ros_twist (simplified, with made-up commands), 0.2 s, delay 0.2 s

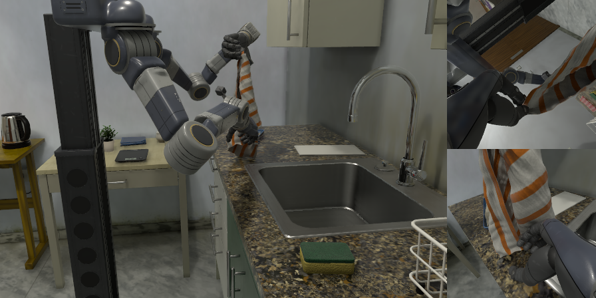R 387 67 1022, -29 62 -73, 86 50 8, 38, tips 15 20 125, 21 73 126, 4 73 126, -12 74 121, -28 76 109. L 411 115 1299, 16 -97 -18, 97 13 21, 0, tips 15 -43 123, 22 -51 126, 8 -50 126, -13 -46 122, -27 -49 109. Base. Camera 190 -1165 1334, 12 95 -27, 99 -13 -1

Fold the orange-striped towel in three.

right_twist: {linear: {x: 0.053, y: -0.008, z: -0.013}, angular: {x: 0.28, y: 0.36, z: 0.08}}
right_gripper: {position: 0.038}
right_thumb: {thumb_x: 0.000, thumb_y: 0.000, thumb_z: 0.000}
right_index: {index_x: 0.000, index_y: 0.000, index_z: 0.000}
right_middle: {middle_x: 0.000, middle_y: 0.000, middle_z: 0.000}
right_ring: {ring_x: 0.000, ring_y: 0.000, ring_z: 0.000}
right_little: {little_x: 0.000, little_y: 0.000, little_z: 0.000}
left_twist: {linear: {x: 0.000, y: 0.000, z: 0.000}, angular: {x: 0.00, y: 0.00, z: 0.00}}
left_gripper: {position: 0.000}
left_thumb: {thumb_x: 0.000, thumb_y: 0.000, thumb_z: 0.000}
left_index: {index_x: 0.000, index_y: 0.000, index_z: 0.000}
left_middle: {middle_x: 0.000, middle_y: 0.000, middle_z: 0.000}
left_ring: {ring_x: 0.000, ring_y: 0.000, ring_z: 0.000}
left_little: {little_x: 0.000, little_y: 0.000, little_z: 0.000}
cmd_vel: {linear: {x: 0.000, y: 0.000}, angular: {z: 0.00}}
